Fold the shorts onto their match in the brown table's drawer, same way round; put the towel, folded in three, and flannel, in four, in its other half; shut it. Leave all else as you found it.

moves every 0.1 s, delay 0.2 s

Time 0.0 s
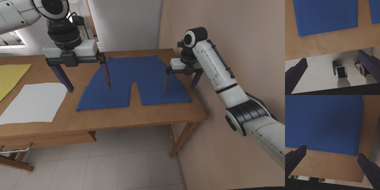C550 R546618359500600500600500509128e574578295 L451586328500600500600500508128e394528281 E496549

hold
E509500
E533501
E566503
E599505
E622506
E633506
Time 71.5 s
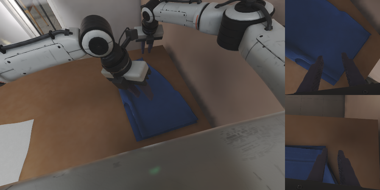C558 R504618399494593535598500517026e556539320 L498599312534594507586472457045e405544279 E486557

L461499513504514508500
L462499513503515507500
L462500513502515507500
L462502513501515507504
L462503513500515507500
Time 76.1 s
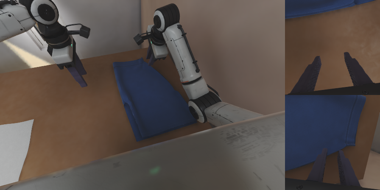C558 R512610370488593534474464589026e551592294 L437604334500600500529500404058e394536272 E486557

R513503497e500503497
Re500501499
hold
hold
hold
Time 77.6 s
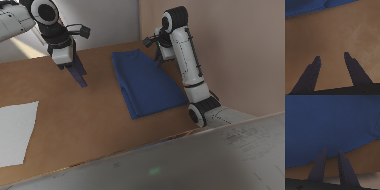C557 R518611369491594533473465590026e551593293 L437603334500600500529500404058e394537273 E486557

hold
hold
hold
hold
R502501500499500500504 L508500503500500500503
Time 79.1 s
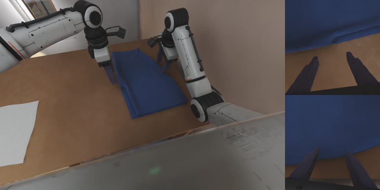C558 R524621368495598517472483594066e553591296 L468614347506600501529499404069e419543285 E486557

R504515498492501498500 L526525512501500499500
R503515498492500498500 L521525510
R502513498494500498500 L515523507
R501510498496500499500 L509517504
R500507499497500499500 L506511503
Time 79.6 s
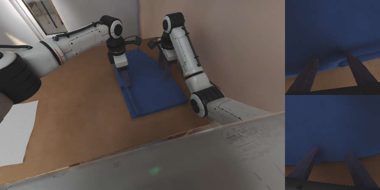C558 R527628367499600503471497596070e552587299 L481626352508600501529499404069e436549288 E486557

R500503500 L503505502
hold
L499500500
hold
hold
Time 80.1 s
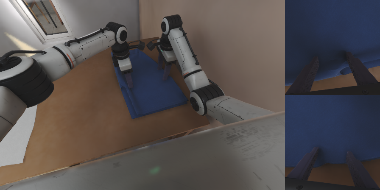C558 R527630366500600500471500596070e552586300 L482629353508600502529499404069e439550288 E486557

hold
R500502500 L500502500
R500505500 L500505500
R500508500 L501508500
R500509500 L501509500
R500507499 L501508500
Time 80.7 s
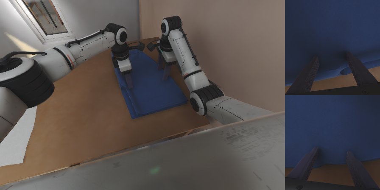C558 R527632366500600500471500596070e552587299 L482631353508600502529499404069e440551288 E486557

L500505500
R500502500 L500503500
R500503500 L500504500
R500504500
hold
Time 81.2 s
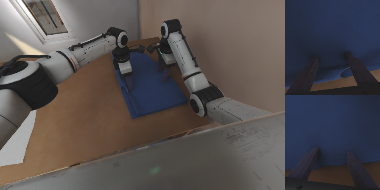C558 R527634366500600501471499596070e552588299 L482634353508600502529500404069e441553288 E486557

R500504500 L501504500
R500505500
L500505500
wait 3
R500505500499500500497 L501504500500500499497
hold
L501505500
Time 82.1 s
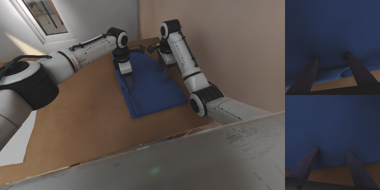C557 R527634367500600500471500596070e552587299 L482634353508600502529500404069e440553288 E486557

hold
hold
R500506499500500500497 L500505500500500500497
hold
hold
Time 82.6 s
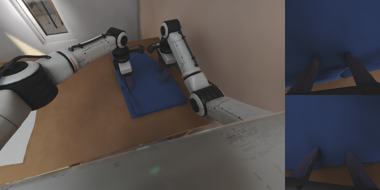C557 R527634367500600500471500596065e552587299 L482634353508600503529500404064e440553288 E486557

R500505500499500500497 L500505500499500500497
hold
R500506500500500500497 L500505500500500500497
hold
R500505499500500500497 L500506500
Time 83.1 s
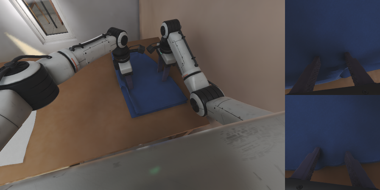C557 R527634367500600500471500596059e552587299 L482634353508600503529500404059e441553288 E486557

hold
R500506500499500500497 L500505500499500500496
R501506500 L500506500
L500506500500500500497
hold
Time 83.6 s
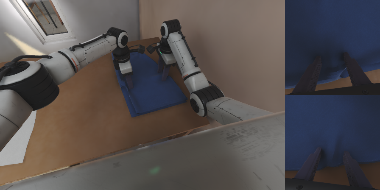C557 R527634367500600500471500596054e552587299 L483634354508600502529500404055e441553288 E486557

R500506500500500500497 L499506499499500500497
L500506500
R500506500500500500497
hold
R500506500499500500497 L500506499500500499497
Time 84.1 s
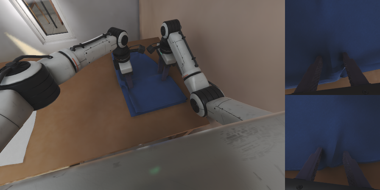C557 R527634367500600501471499596049e552587299 L483634354508600502529500404050e442553288 E486557

hold
R501505500 L499506499499500500497
hold
R501506500500500500497 L499507500500500500497
R500506500500500500497
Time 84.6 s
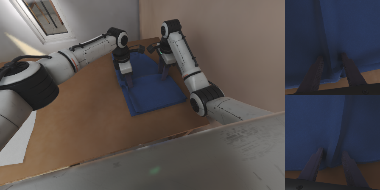C557 R527634367500600500471500596047e552587299 L483634354508600502529500404045e441553288 E486557

R500506500500500500497 L500506499
hold
R500506499499500499497 L500506500499500500497
L499507500499500500497
R501506500500500500500 L499507499499500500497
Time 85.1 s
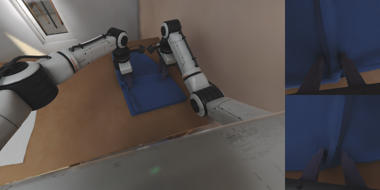C557 R527634367500600500471500596039e552587299 L483634354508600503529500404040e441553288 E486557

L499506499
R500506500499500500496 L499506499500500500497
hold
L500507500
R500506499500500500500 L500507500499500500500
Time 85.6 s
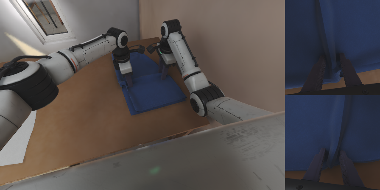C557 R527634367500600500471500596036e552587299 L483634354508600503529501404036e440553288 E486557

R500506500500500500496 L500506500499500500496
L499507499
R501506500499500500497
L499506499
R500505500500500500497 L499506499499500500495
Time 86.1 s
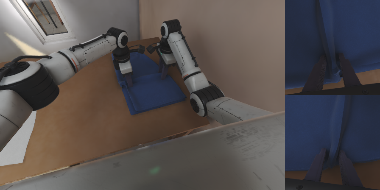C557 R527634367500600500471500596031e552587299 L483634354508600503529500404032e441553288 E486557

hold
R500506500 L500506500
hold
R500506500499500500495 L500507499500500500496
L499507499
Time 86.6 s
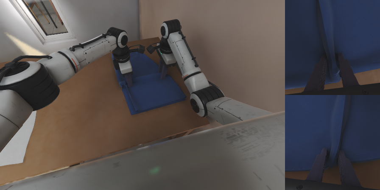C557 R527634367500600501471499596028e552587299 L483634354508600502529500404028e441553288 E486557

R501506500 L499506499499500500497
hold
R500506500500500500496 L499507500499500500497
hold
L500506499
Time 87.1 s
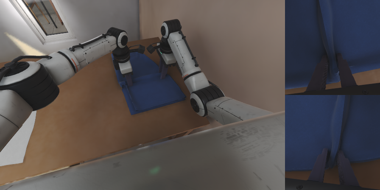C557 R527634367500600500471500596022e552587299 L483634354509600502529500404021e441553288 E486557

R500505500
R500505500499500500495 L499506499500500500495
R500506500
hold
R501506499500500500500
R501505499500500500494 L499506500499500500494
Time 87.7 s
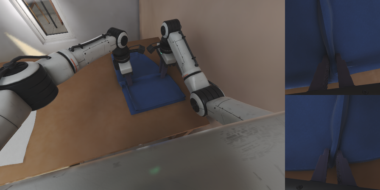C557 R527634367500600500471500596018e552587299 L483634354508600503529500404018e440553288 E486557

R500506499
hold
R500506499
R500506499499500500494 L499506500500500500494
R501506500499500500504 L499506500500500500504
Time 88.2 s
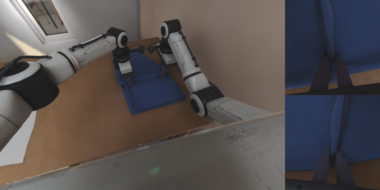C557 R527634367500600501471499596015e552588299 L483634354509600502529500404015e441553288 E486557

R501506500499500500490 L499506500500501500490
R500506499499500500493 L499506500499501500493
hold
hold
L500506499
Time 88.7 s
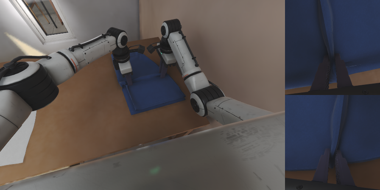C557 R527634367500600500471500596014e552587299 L483634354509600502528500404008e441553288 E486557

R500506500
R501506500500500500494
R501506500500500500494 L499506499
hold
hold
hold
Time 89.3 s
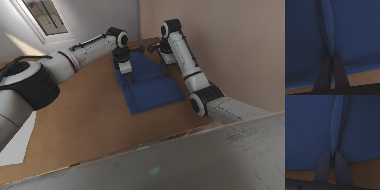C557 R527633367499600500471499596012e552587299 L483634354509600502528500404008e441553288 E486557

L499507499
hold
R501506500 L499506499
hold
hold
hold
hold
hold
hold
L499507499
hold
L499506499
R501506500
hold
hold
R501506500
hold
L499507499
hold
L499506499
hold
hold
hold
hold
hold
hold
L499507499
hold
L499506499
hold
hold
hold
hold
hold
hold
L499507499
hold
L499506499
hold
hold
hold
hold
hold
hold
L499507499
hold
L499506499
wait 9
L499506499500500501500
R500501501501501500500 L499502500501499501500
R500496502502501500500 L499496501502499502500
R500491503504500500495 L498490502503500502500
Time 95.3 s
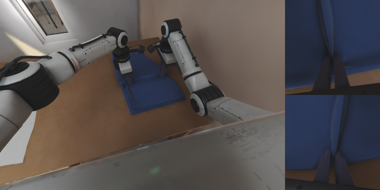C558 R527632367499600501472499596010e552587299 L483633354508600503529501404008e440553288 E486557

R500486504505500501500 L498485504505500502500
R499480505506500502500 L498481505506500503500
R499477505507500502500 L498478505507500503500
R499475506508500502500 L498475505507500503500
R499473506509500502500 L498472506508500503500
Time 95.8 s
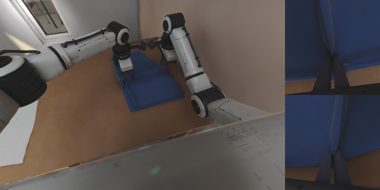C558 R526624368497599511472489595008e553588298 L482625355503599513529512405008e434548288 E486557

R499469507510500502500 L499469507509500504500e491481501
R499469507509501502500 L498469506509500504500e490479500
R499481504506501501500 L499480504506500502500
R499494502
R500500501
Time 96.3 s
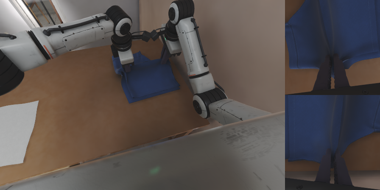C558 R525610372494596526473473592008e554589298 L481610358498596528528527408008e428540288 E486557

hold
L500500499
hold
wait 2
R498482503505499502500 L498482503504500502500
R495465505509499504500 L495465505509500504500
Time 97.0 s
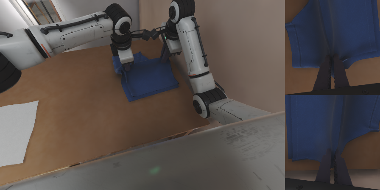C558 R525610372494596526473473592008e555588298 L481610358498596528528527408008e428540288 E486557

R490460504511499504500 L490460504511500505500
R485464503511500503500e490496503 L484464503510499504500
R481466503511500502500 L480466504510499504500
R479465502511500502500 L478466503510499504500e481479493
R477465502511500503500 L477465501510499504500
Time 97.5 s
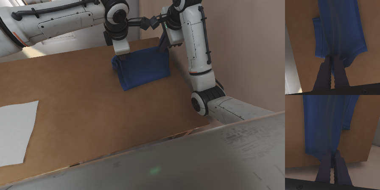C558 R519591374488589544474454585008e552586299 L475591361491589545526545415008e421530286 E486557

R476465502510500503500 L476465501510499504500
R474465501509500502500 L474466501509499504500
R474466501507500502500 L473466501506500503500
R474468500 L474467501503500502500
R476470500502500501500e504470521 L476470500
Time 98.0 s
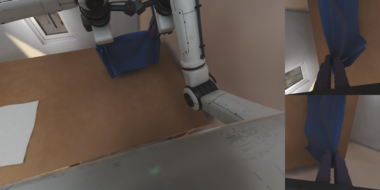C558 R505572374484580558476439576008e544580303 L461573361485580559523561424008e409521280 E486557

R478473498501500500500e519466525 L479474498
R483477496e517466521 L482476496
R484480495e509471515 L483479495
R486482495e504475511 L484481496
R488485497e500481507 L487486497
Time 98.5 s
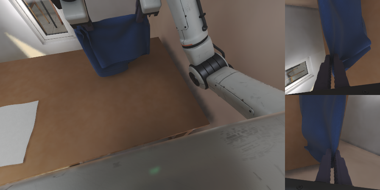C558 R494558373484579559477439575008e547563313 L450559360484579559523561424008e402515274 E486557

R491488498e499485505 L490488498
R494493498 L495493498
L498497499
hold
hold
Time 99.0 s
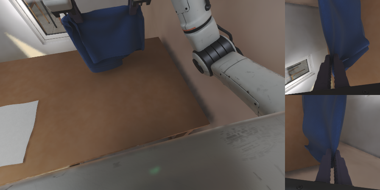C558 R490553372484579559477439575008e547557316 L446553359484579559523561424008e399513272 E486557

hold
hold
hold
hold
hold
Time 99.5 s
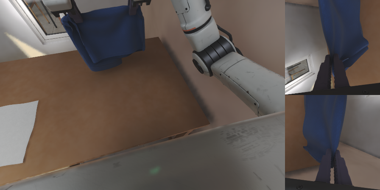C558 R490553372484579559477439575008e547557315 L446553359484579559523561424008e399513272 E486557

hold
hold
hold
hold
hold
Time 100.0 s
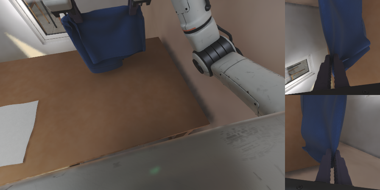C558 R490553372484579559477439575008e547557315 L446553359484579559523561424008e399513272 E486557

hold
hold
hold
hold
hold
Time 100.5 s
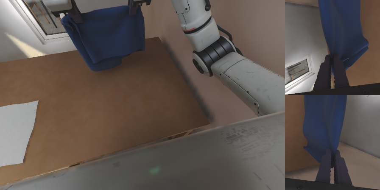C558 R490553372484579559477439575008e547557315 L446553359484579559523561424008e399513272 E486557

hold
hold
hold
hold
hold
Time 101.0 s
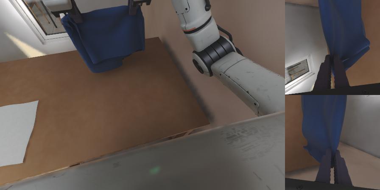C558 R490553372484579559477439575008e547557315 L446553359484579559523561424008e399513272 E486557

hold
hold
hold
hold
hold
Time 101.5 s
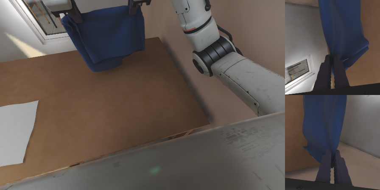C558 R490553372484579559477439575008e547557315 L446553359484579559523561424008e399513272 E486557

hold
hold
hold
hold
hold
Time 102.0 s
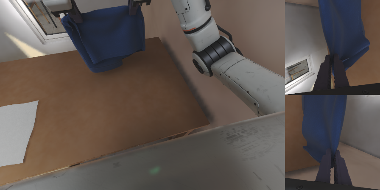C558 R490553372484579559477439575008e547557315 L446553359484579559523561424008e399513272 E486557

hold
hold
hold
B495500500
B485500500
B474500500
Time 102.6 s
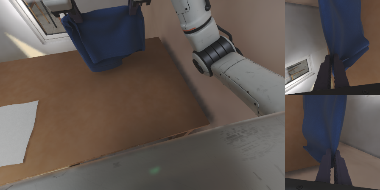C558 R490553372484579559477439575008e547557315 L446553359484579559523561424008e399513272 E486557

L501497497501500501500 B464500500
B455500500
B448500500
B442500500
B437500500
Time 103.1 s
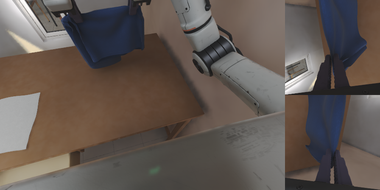C558 R490553372484579559477439576008e548557312 L446553359484579559523561424008e400513269 E486557

B434500500
B433500500
B433500500
B434500500
B438500500
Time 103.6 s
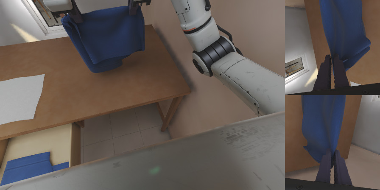C558 R490553372484579559477439575008e548557312 L446553359484579559523561424008e400513269 E486557

B443500501
B449500501
B456500500
B465500500
B474500500
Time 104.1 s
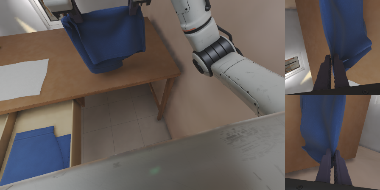C558 R490553372484579559477438575008e548557314 L446553359484579559523562424008e400513270 E486557

B484500500
hold
B500500505
B501500514
B500500525
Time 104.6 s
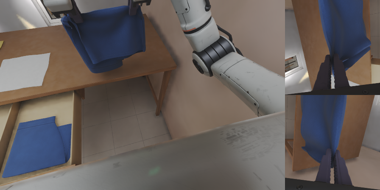C557 R490553372484579559477438575008e546557316 L446553359484579559522562425008e399513272 E486557

L499499498 B500500534
R499499499 B500500542
L499500500 B499500550
B499500558
R499499499 L498499498 B500500564
